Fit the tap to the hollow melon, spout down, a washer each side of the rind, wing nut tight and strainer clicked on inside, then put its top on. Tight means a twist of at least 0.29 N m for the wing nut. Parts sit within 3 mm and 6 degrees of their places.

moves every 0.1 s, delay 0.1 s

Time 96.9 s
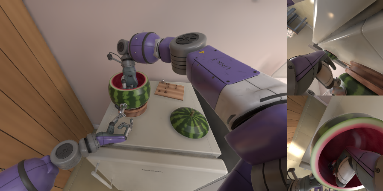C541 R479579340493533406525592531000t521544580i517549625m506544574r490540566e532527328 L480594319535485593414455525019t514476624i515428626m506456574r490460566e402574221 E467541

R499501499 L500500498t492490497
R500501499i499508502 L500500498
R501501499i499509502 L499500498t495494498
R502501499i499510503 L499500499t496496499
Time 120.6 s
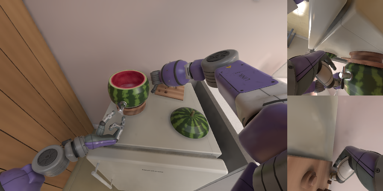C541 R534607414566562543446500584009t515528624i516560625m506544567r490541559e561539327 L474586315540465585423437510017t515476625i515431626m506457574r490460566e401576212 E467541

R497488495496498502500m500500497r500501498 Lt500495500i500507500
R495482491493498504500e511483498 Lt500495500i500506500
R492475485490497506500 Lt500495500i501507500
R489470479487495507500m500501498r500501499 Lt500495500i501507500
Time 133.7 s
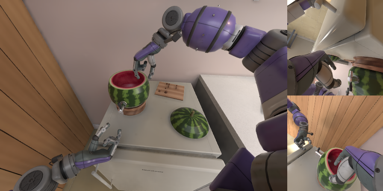C541 R502559351501600493400501500021t515522624i515572626m507544575r490540566e583524318 L471590302540466585423437511020t515478624i515428625m506456574r490459566e400577199 E467541

R539520489516493504500 L499501496
R540527487517493504500
R540529484517493503500
R542530481517494502500
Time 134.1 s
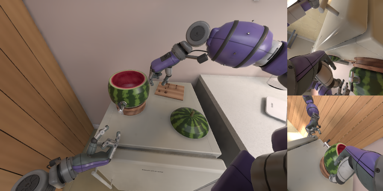C541 R518568347494598517401496489020t515523624i515572626m507544575r490540566e601530304 L470590301540466585423437511020t515477624i515428625m506456574r490459566e400577197 E467541

R543527478517494502500e536515441
R544525475518494503500e533516434
R544521473517494503500e525517429 Le500500500
R545518471517494503500e517517424
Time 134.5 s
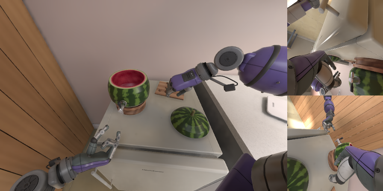C541 R538578337487589544402496479020t515523624i515572626m507544575r490540566e619536273 L471589301540466585423437511020t515477624i515428625m506456574r490459566e400576197 E467541

R544517471517494502500e509521423
R540515472516495502500e501522426
R532512476513496501500e494522440
R525511481511496501500
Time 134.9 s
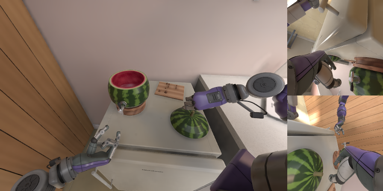C541 R554585326480576561404498471020t515523624i515572626m507544575r490540566e621546243 L470590301540466585423437511020t515477624i515428625m506456574r490459566e400577197 E467541

R517508488508497501500
R510506494505498501500e496502484
R505504497e500494493
Re502490500
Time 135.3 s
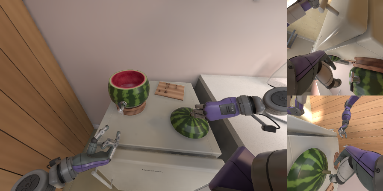C541 R558587323477570567405499468020t515523624i515572626m507544575r490540566e619549234 L470590301540466585423437511020t515477624i515428625m506456574r490459566e400577197 E467541

R501500500
hold
hold
hold
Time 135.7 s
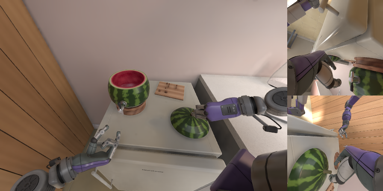C541 R559587323477571567405499468020t515523624i515572626m507544575r490540566e619547234 L471589301540466585423437511020t515477624i515428625m506456574r490459566e400576197 E467541

R499504502t500502500i500496500
R498508505t500504500i500494500
R498512508500500499500i500494499
R498515509t500504500i500494499
R498514507t500503500i500495500
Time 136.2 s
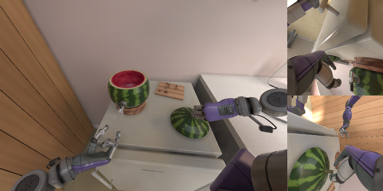C541 R558590325477571567405500468014t515526624i515566625m507544575r490540566e620547236 L471589301540466585423437511020t515477624i515428625m506456574r490459566e400576197 E467541

R498510505t500503500
R499506503t500504500i501496500
R499504503i501495500
Rt500504500i501495500
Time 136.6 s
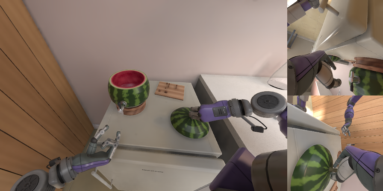C541 R557594327477571567405500468007t515530624i516560625m507544575r490540566e620549240 L471589301540466585423437511020t515477624i515428625m506456574r490459566e400576197 E467541

Rt499504500i500495500
Rt500504500i499500500
Rt500502500
Rt502514495i503484494m500500498r500500499
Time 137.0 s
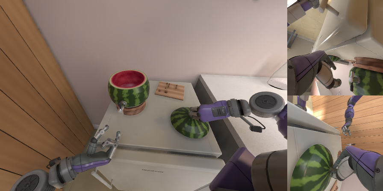C541 R557595328478571567405500468002t515534625i516558626m507544575r490540566e620549240 L471589301540466585423437511020t515477624i515428625m506456574r490459566e400576197 E467541

Rt503528488i506469485m500500497r500500497
Rt505537479i509461475m500500497
Ri508462476m500500497r500500497
Rt505537479m500500497r500500497
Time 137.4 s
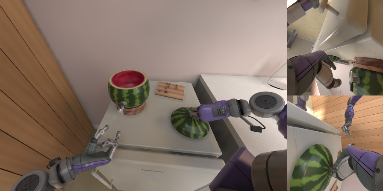C541 R557595328478571567405500468000t516536623i516555625m507544571r490540563e620549240 L471589301540466585423437511020t515477624i515428625m506456574r490459566e400576197 E467541

Rt505537480m500500497
Rm500500497r500501497
R499498500
R498496501m500500497r500501497
R496490502501500500500
